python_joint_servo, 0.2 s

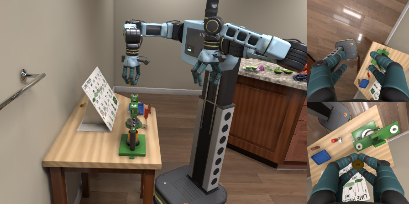R joints 91 21 -90 89 -89 91 -146, 481 -41 1085, -1 -1 -100, 83 55 -1, 0, tips 19 -7 130, 19 8 130, -19 7 130, -19 -7 130. L joints 86 85 -65 140 -73 104 46, 303 279 1165, -1 0 -100, 98 -18 -1, 54, tips 18 35 131, 19 -35 131, -19 -36 131, -19 35 131. Torso joints 809. Base. Camera 1007 953 1455, -51 -77 -39, -84 53 6
right.servo_j([1.590, 0.374, -1.568, 1.547, -1.552, 1.588, -2.552])
right.gripper.move(0.000)
right.move_thumb(0.019, -0.007, 0.130)
right.move_index(0.019, 0.008, 0.130)
right.move_middle(-0.019, 0.007, 0.130)
right.move_ring(-0.019, -0.007, 0.130)
left.servo_j([1.502, 1.491, -1.127, 2.449, -1.277, 1.818, 0.810])
left.gripper.move(0.054)
left.move_thumb(0.018, 0.035, 0.131)
left.move_index(0.019, -0.035, 0.131)
left.move_middle(-0.019, -0.036, 0.131)
left.move_ring(-0.019, 0.035, 0.131)
torso.move(0.809)
base.move(0.000, 0.000, 0.000)

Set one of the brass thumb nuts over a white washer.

right.servo_j([1.539, 0.349, -1.604, 1.517, -1.604, 1.529, -2.668])
right.move_thumb(0.018, -0.003, 0.128)
right.move_index(0.019, 0.001, 0.127)
right.move_middle(-0.019, 0.000, 0.127)
right.move_ring(-0.019, -0.001, 0.127)
left.move_middle(-0.019, -0.035, 0.131)
